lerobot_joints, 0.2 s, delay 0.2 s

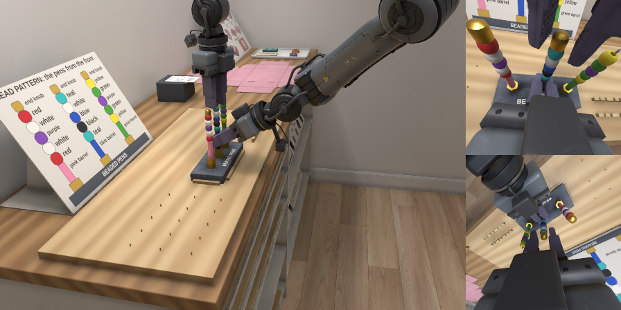R joints 72 7 -121 94 -58 -20 24, 324 -15 186, 0 0 -100, 46 89 0, 24. L joints -23 -8 -35 71 29 7 -2, 324 -15 86, 84 -13 -53, -15 -99 0, 10. Torso joints 746. Base. Camera 65 935 502, 21 -88 -42, -98 -21 -4
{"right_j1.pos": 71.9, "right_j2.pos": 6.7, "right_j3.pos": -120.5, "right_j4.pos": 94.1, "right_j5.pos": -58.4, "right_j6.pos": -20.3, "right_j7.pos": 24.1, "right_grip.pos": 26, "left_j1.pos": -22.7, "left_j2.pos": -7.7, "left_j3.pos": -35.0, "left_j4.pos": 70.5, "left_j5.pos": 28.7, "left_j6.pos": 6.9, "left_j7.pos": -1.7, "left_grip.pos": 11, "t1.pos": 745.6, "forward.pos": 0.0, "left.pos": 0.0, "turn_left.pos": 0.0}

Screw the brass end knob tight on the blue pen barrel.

{"right_j1.pos": 77.4, "right_j2.pos": 3.0, "right_j3.pos": -127.9, "right_j4.pos": 95.4, "right_j5.pos": -52.4, "right_j6.pos": -16.1, "right_j7.pos": -19.9, "right_grip.pos": 26, "left_j1.pos": -22.8, "left_j2.pos": -7.7, "left_j3.pos": -35.0, "left_j4.pos": 70.7, "left_j5.pos": 28.7, "left_j6.pos": 6.7, "left_j7.pos": -1.8, "left_grip.pos": 0, "t1.pos": 744.9, "forward.pos": -0.1, "left.pos": 0.0, "turn_left.pos": 0.0}
